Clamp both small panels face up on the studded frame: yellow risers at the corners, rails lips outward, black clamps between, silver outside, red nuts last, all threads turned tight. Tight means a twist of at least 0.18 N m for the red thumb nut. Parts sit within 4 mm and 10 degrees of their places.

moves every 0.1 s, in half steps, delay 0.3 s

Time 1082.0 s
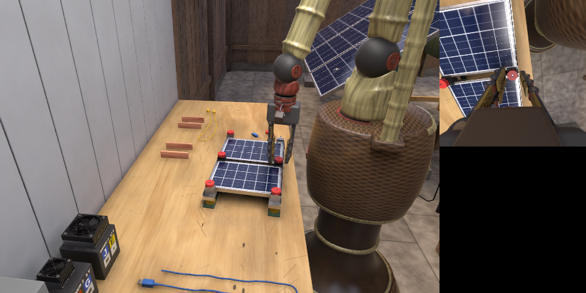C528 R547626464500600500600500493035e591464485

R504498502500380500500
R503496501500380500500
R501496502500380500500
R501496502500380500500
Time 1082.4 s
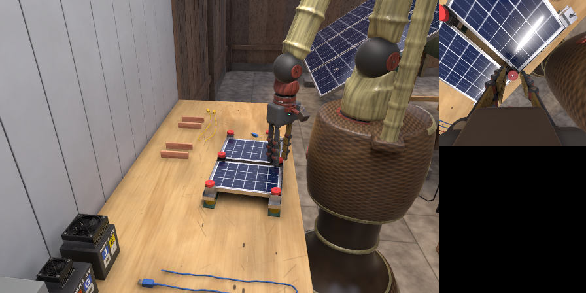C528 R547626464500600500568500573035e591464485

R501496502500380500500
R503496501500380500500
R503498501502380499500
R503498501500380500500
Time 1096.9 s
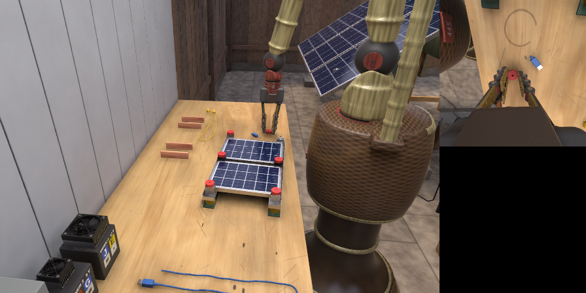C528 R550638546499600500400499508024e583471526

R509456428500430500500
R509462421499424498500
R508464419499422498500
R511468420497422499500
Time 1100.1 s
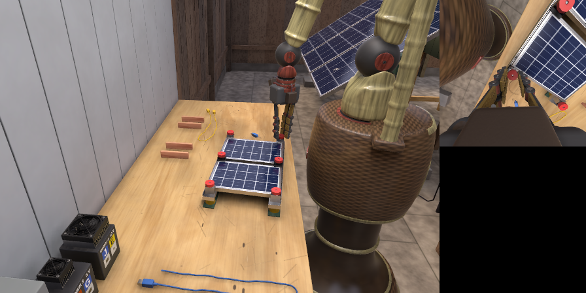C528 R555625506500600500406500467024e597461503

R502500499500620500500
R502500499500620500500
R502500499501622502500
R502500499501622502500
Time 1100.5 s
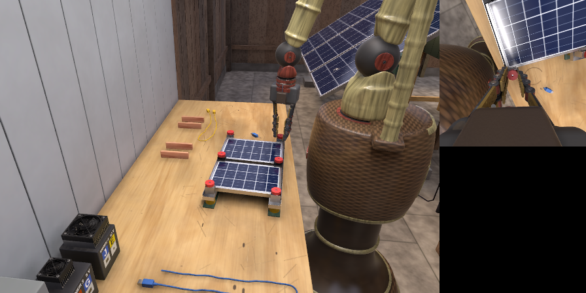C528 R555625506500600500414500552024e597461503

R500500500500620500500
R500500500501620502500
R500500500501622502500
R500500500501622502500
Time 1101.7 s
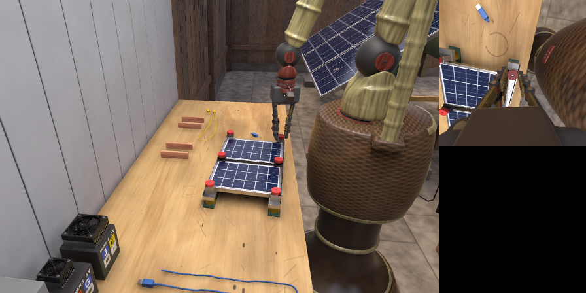C528 R555626505500600500599500484024e597461503

R500502500500618500511
R501502502500602500500
R501502502501578502500
R501502502500544500500
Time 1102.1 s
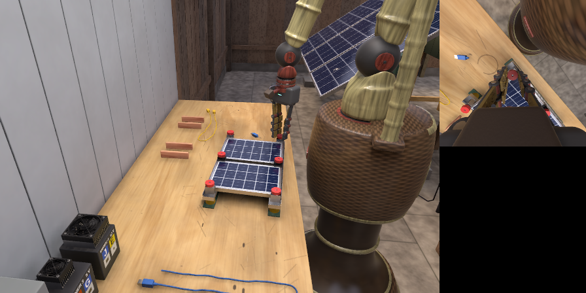C528 R555626505500600500551500414024e597461503

R501500502500518500500
hold
R503496501
hold
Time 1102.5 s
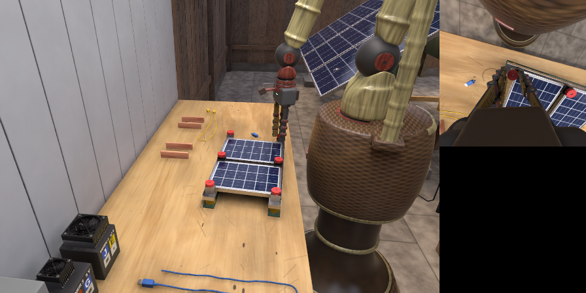C528 R554626505500600500516500401035e597462503

hold
R503498501500470500500
R503498501500438500500
R503496501500408500500
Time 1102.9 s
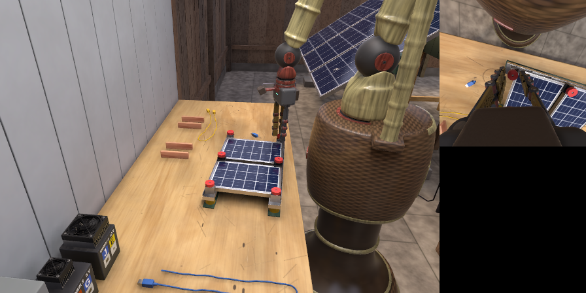C528 R554626505500600500516500401035e597462503

R503496501500390500500
R503496501500382500500
R503498501500382500500
R503498501500380500500
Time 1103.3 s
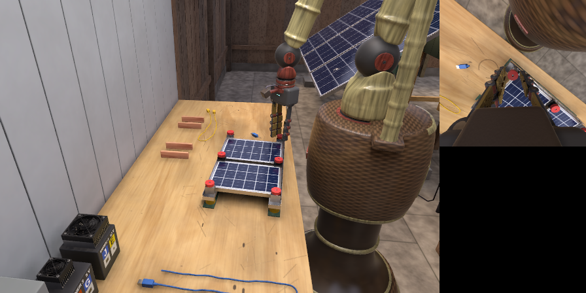C528 R554626505500600500570500429035e597461503

R503496501500380500500
R503496501500380500500
R504496502500380500500
R504498502499380498500
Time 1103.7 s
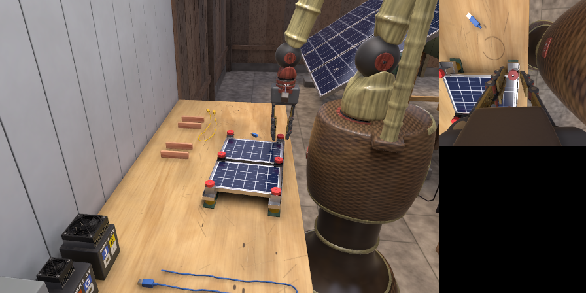C528 R555626505500600501600500498035e597461503

R501498502499382498500
R501498502500382500500
R503496501500380500500
R503496501500380500500
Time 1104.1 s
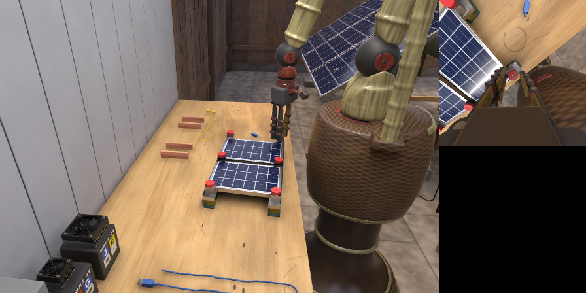C528 R555626505500600500556500583035e596461503

R503498501500380500500
R501498502500380500500
R501496502500380500500
R501496502500380500500
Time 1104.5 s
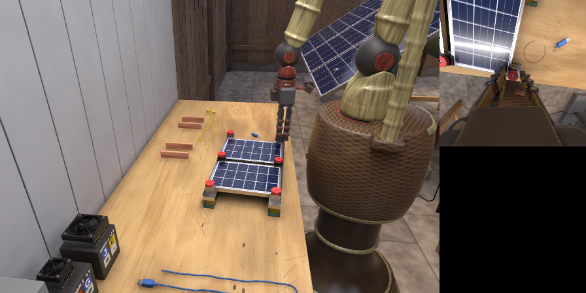C528 R554626505500600500472500596035e596461503

R503498501500380500500
R503498501500380500500
R503496501500382500500
R503496501500382500500
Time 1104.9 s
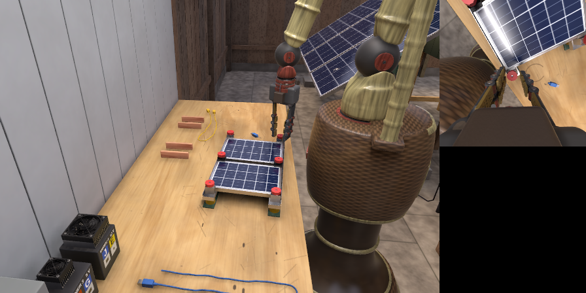C528 R554626505500600500408500539035e596461503

R503496501500380500500
R502496499500380500500
R502496499500384500479
R503498501500400500500
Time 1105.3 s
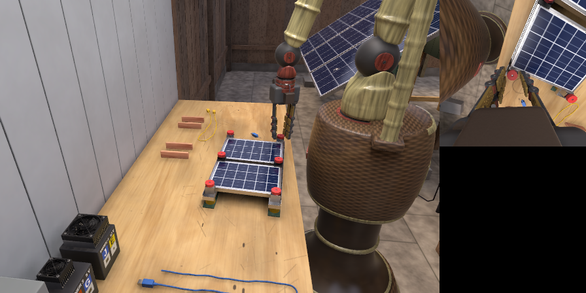C528 R554626505500600500411501454035e596461503

R503498501498428501500
R501496502498486501500
R501496502500544500500
R501496502500586500500
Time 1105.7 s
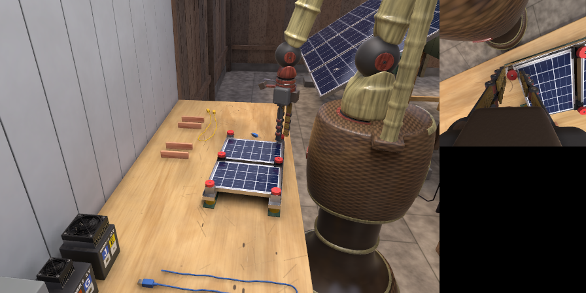C528 R555626505500600500464500407032e596461503

R500496500500610500500
R500496500500620500500
R501496502501620502500
R501496502501620502500
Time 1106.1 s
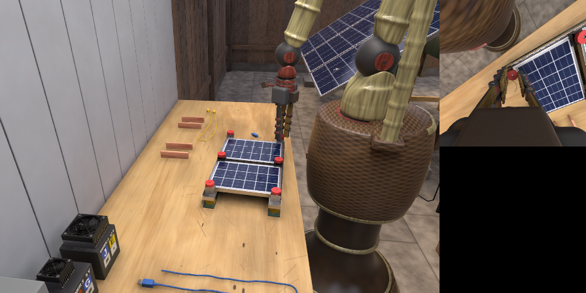C528 R555626505500600500429500429025e596461503

R501496502500620500500
R501496502500620500500
R501496502501620502500
R500498500501620502500
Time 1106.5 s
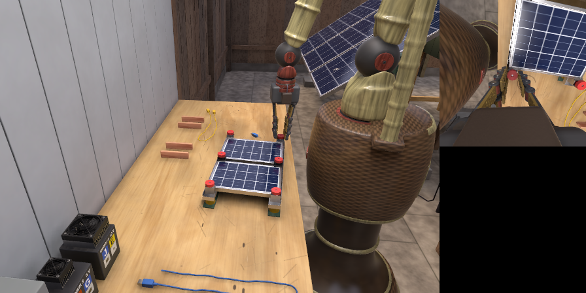C528 R555626506500600500402500521024e596461503

R500498500501620502500
R500498500501620502500
R502498499501620502500
R502498499501620502500
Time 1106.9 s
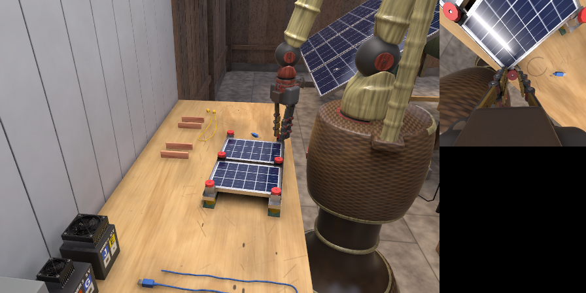C528 R555626506501600500454500589024e596461503

R502498499501620502500
R500498500501620502500
R500498500501620502500
R500498500501620502500
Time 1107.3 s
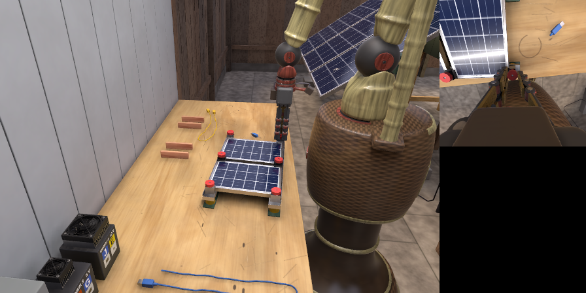C528 R555626506500600500540500592024e596461503

R500498500501620502500
R500498500500618500500
R500498500500618500500
R500498500500620500500
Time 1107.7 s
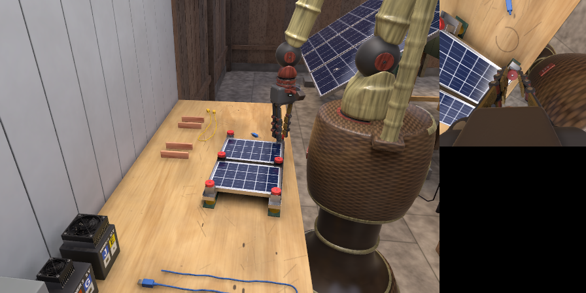C528 R555626506500600500593500537024e597461503

R500498500500620500500
R500498500500620500500
R500498500500616500511
R500498500500600500500
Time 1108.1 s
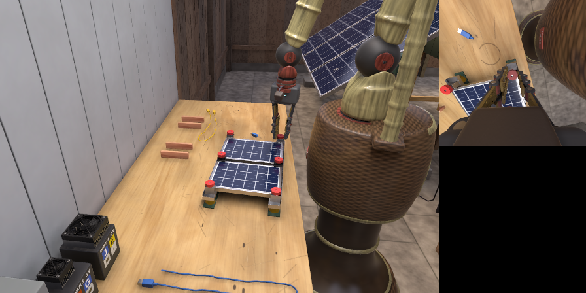C528 R555626505500600500588500452024e597461503

R500498500500578500500
R500498500500544500500
hold
R505498501500502500500
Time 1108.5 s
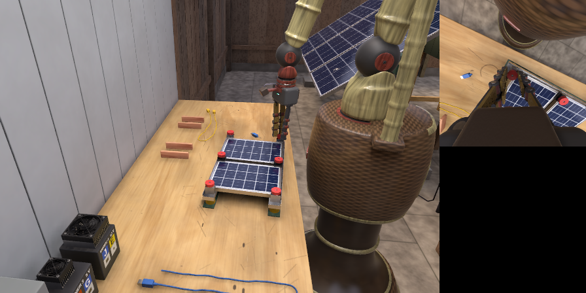C528 R555626505500600500522500402026e596461503

hold
hold
hold
hold
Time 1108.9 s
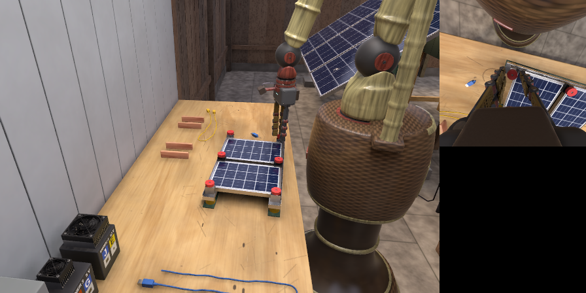C528 R554626505500600500515500401035e596461503

R503496501500470500500
R503496501500438500500
R503498501500410500500
R501498502500390500500
R501496502500382500500
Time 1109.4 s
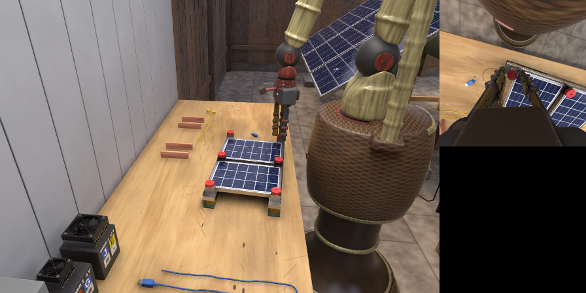C528 R555626505500600500530500405035e597461503

R501496502500380500500
R504498502500380500500
R504498502500380500500
R503496501500380500500
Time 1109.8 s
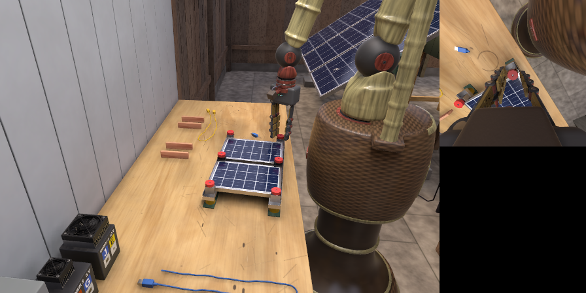C528 R555626505500600500589500455035e596461503

R501496502500380500500
R501496502500380500500
R501498502500380500500
R501498502500380500500
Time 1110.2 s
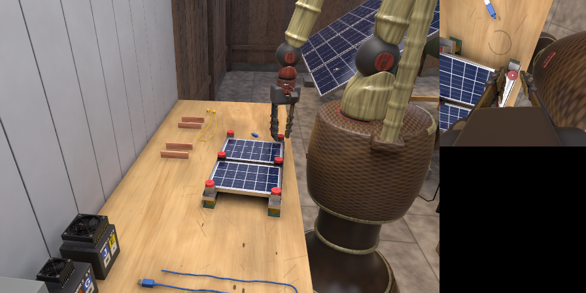C528 R555626505500600500591500541035e596461503

R501498502500380500500
R501496502500380500500
R503496501500380500500
R503496501500380500500
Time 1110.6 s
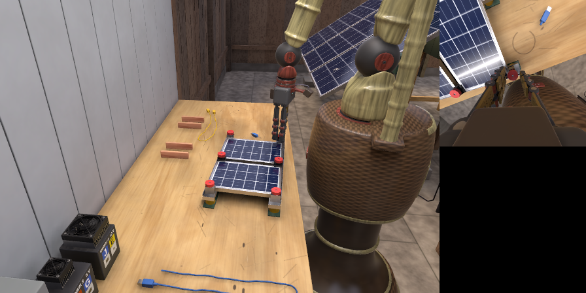C528 R555626506500600500526500597035e596461503

R502498499500380500500
R500498500501380502500
R503498501501380502500
R503496501500380500500
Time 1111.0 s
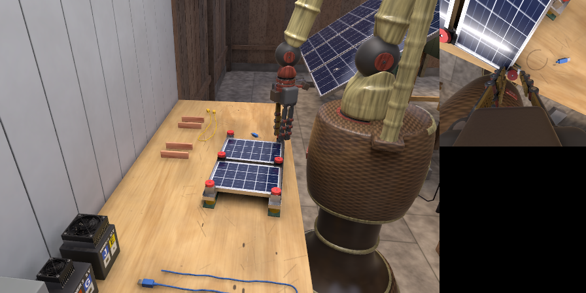C528 R555625506500600500451500587035e596461503

R503496501500380500500
R501496502500382500500
R503498501500382500500
R502498499500380500500
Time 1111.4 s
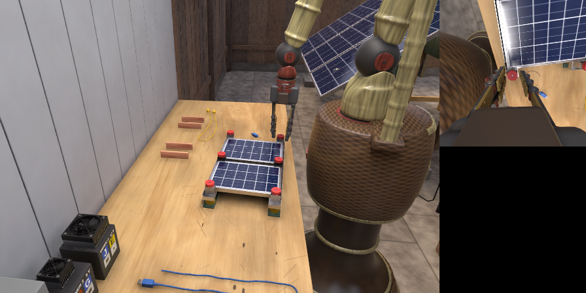C528 R554626505500600500401500517035e596461503

R502496499500382500479
R503496501500400500500
R504498502500428500500
R503498501500486500500
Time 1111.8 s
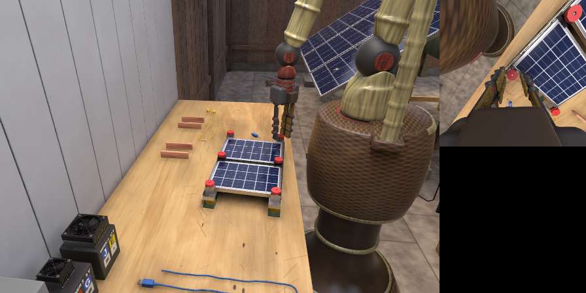C528 R554626505500600500432500427035e596461503

R503496501500544500500
R500496500501586502500
R500496500501610502500
R500496500499620503500
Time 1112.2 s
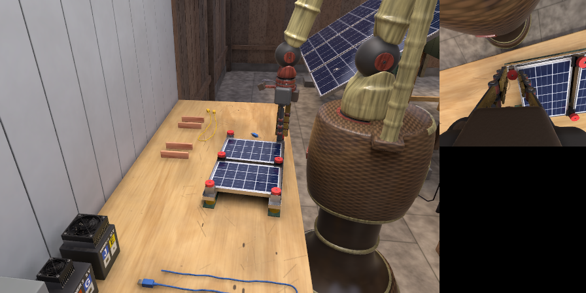C528 R555626505501600500463500407025e596461503

R500496500498622501500
R500496500498622501500
R500496500499622503500
R500496500499620503500
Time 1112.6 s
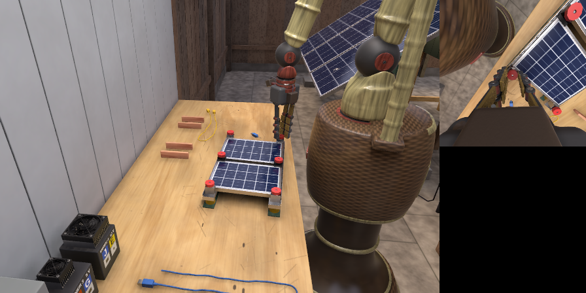C528 R555626506500600501406501465024e596461503

R500496500499620503500
R500496500501622502500
R500496500501622502500
R500496500501622502500
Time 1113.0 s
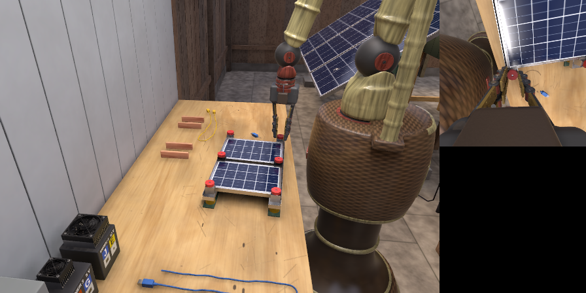C528 R555626506501600500413501550024e596461503

R500496500501622502500
R500496500501622502500
R500496500501622502500
R500496500501622502500
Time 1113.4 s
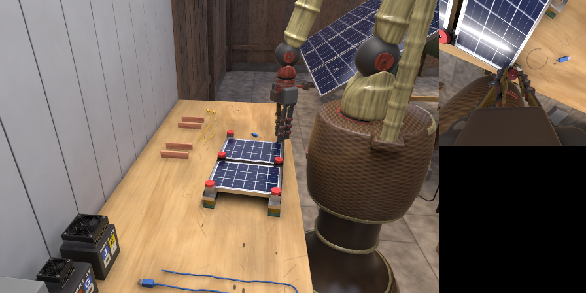C528 R555626506501600500484500599024e596461503

R500496500503620501500
R500498500503620501500
R500498500500622500500
R500498500500622500500
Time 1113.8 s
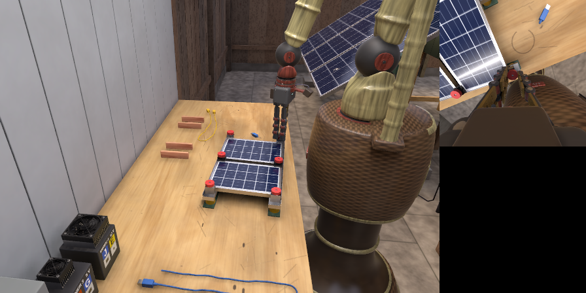C528 R555626506500600499567500574024e596461503

R500498500500622500500
R500498500500622500500
R500498500500622500500
R500498500500622500500
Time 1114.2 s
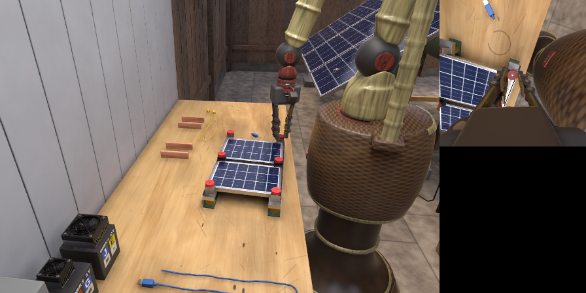C528 R555626505500600500600500507024e597461503

R500498500500620500511
R500498500500604500500
R500498500500580500500
R502498499501548502500
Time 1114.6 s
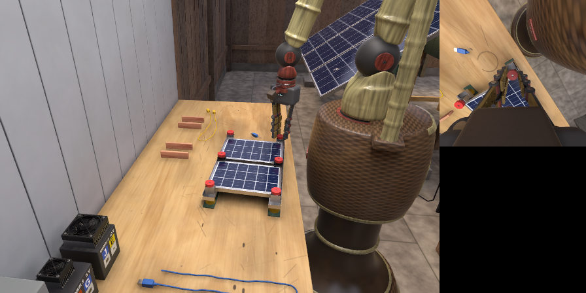C528 R555626505500600500561500421024e596461503

hold
R502498499500506500500
hold
hold
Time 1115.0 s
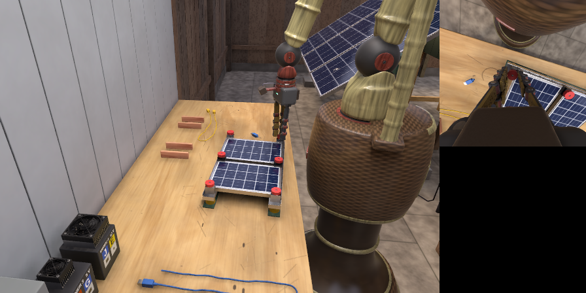C528 R555626505500600500519500402026e596461503

R504496502
hold
hold
hold
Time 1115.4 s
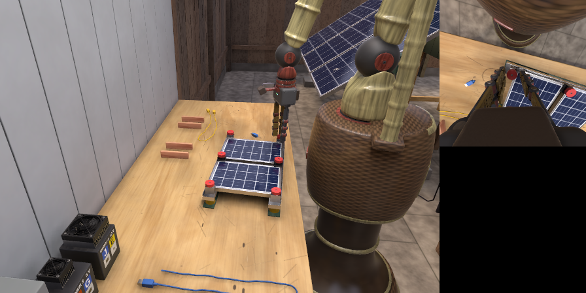C528 R554626505500600500517500401035e596461503

R501498502500470500500
R503498501500438500500
R503498501500410500500
R503496501500390500500
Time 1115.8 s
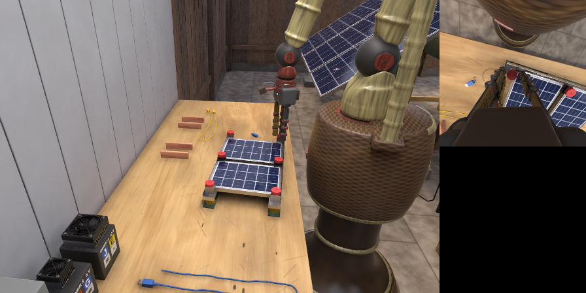C528 R555626505500600500519500402035e596461503

R504496502500382500500
R504496502500380500500
R501498502500380500500
R501498502500380500500
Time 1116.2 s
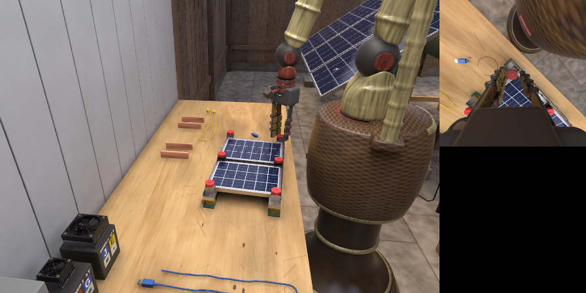C528 R555626505500600500571500429035e596461503

R501498502500380500500
R501496502500380500500
R501496502500380500500
R501496502500380500500
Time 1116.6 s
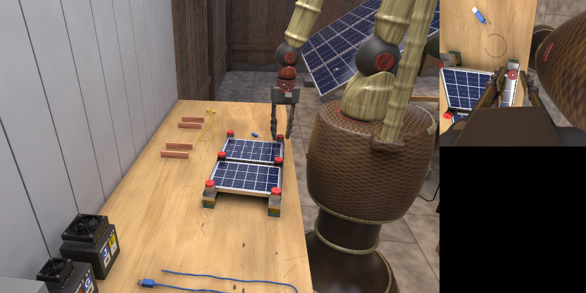C528 R555626505500600500600500510035e596461503

R501498502500380500500
R501498502500380500500
R501496502500380500500
R503496501500380500500
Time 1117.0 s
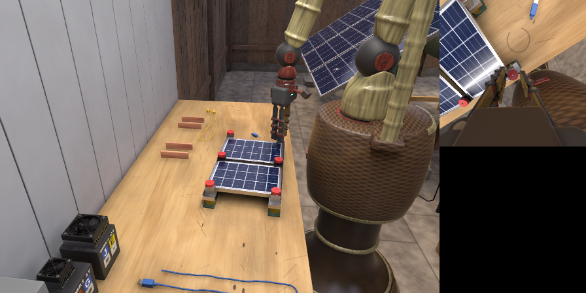C528 R554626505500600500546500589035e596461503

R503496501500380500500
R503498501500380500500
R500498500500380500500
R500498500500380500500
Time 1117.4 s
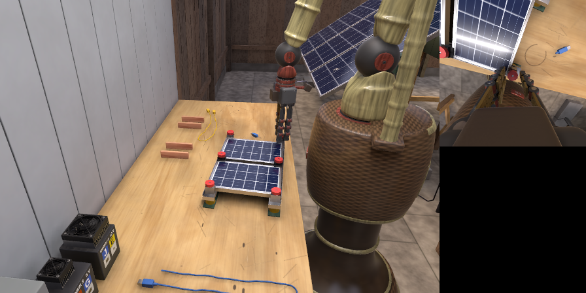C528 R555626505500600500460500592035e596461503

R503496501500380500500
R504496500500380500500
R503496501500380500500
R503498501500382500479
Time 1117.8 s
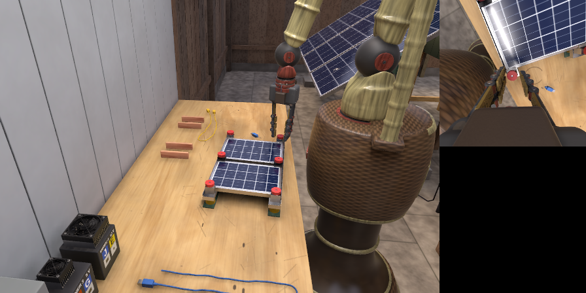C528 R554626505500600500407500537035e596461503

R503498501500400500500
R503498501500428500500
R503496501501484502500
R503496501501542502500
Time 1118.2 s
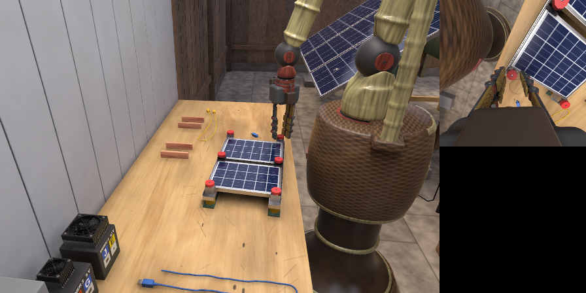C528 R554625505501600500417501444035e596461503

R503498501498584501500
R501498502498606501500
R501498497500616500500
R501498497500618500500
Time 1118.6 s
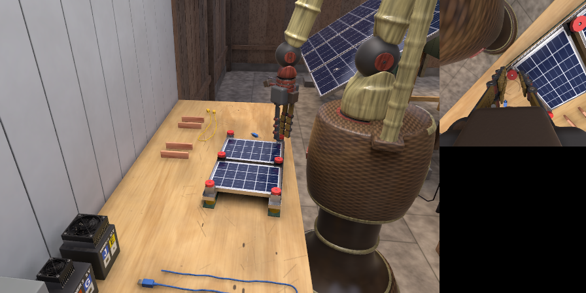C528 R555625505500600501416500445026e596461503

R500498500498620501500
R501498502498620501500
R503498501501622502500
R502498499501622502500
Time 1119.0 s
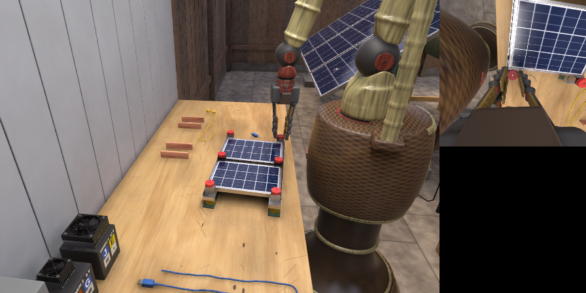C528 R555625505500600501403500524025e596461503

R502498499499624503500
R499498498498624501500
R499498498498622501500
R497498499498622501500
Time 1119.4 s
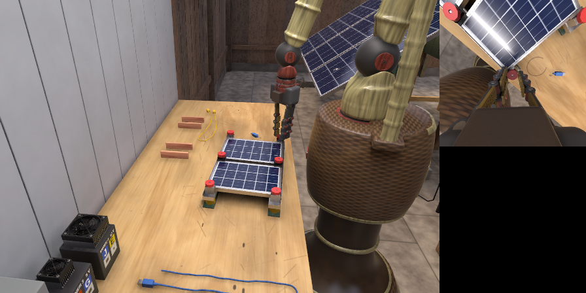C528 R555625506500600501454499589025e596461503

R500498500499624503500
R500498500501622502500
R501498497501604502500
R499498498498582501500
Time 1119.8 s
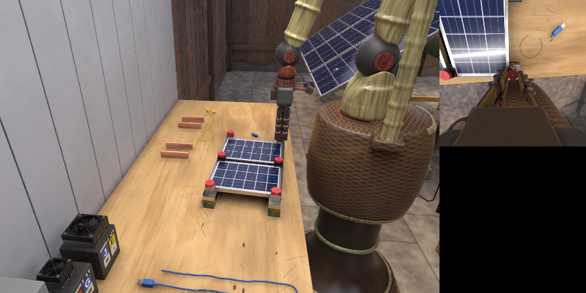C528 R555625506501600500537500593025e596461503

R498498501498550501500
hold
hold
hold
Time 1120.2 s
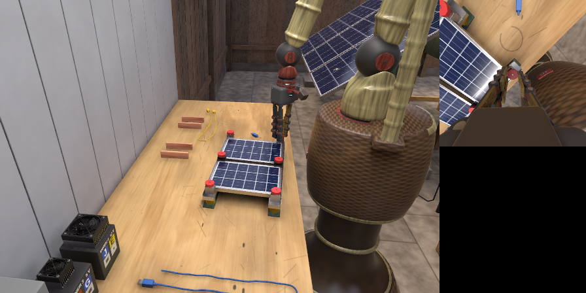C528 R555625505501600500585499552025e596461503

R501498502501506502516
hold
hold
hold
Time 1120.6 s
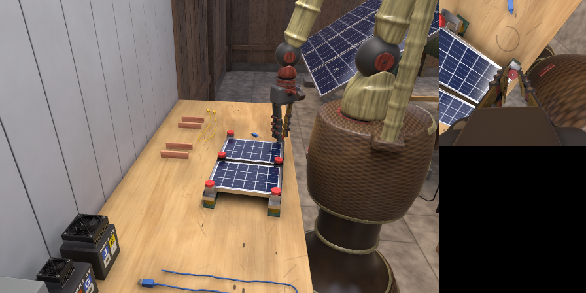C528 R555625505501600500587499549024e596461503

R501498502
hold
hold
hold
